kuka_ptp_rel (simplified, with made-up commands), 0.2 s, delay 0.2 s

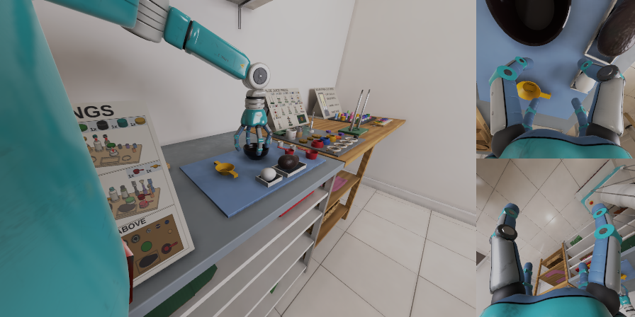R joints 87 87 -62 105 -71 103 130, 411 -388 350, 0 0 -100, 1 100 0, 126, tips 0 -73 123, 72 0 123, 0 72 123, -72 0 123. L joints 82 71 -100 82 -77 64 -1, 506 429 98, 0 -1 -100, 91 -42 1, 87, tips 0 50 123, 50 0 123, 0 -50 123, -50 0 123. Torso joints 427. Base. Head 50 25. Camera 136 71 292, 58 69 -42, 76 -64 0

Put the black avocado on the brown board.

R: PTP_REL {A1 0.02, A2 0.06, A3 0.02, A4 0.10, A5 0.03, A6 0.00, A7 0.05}
L: PTP_REL {A1 -0.20, A2 -8.76, A3 2.24, A4 -12.22, A5 1.37, A6 2.83, A7 -11.15}
L: GRIP(87.6)
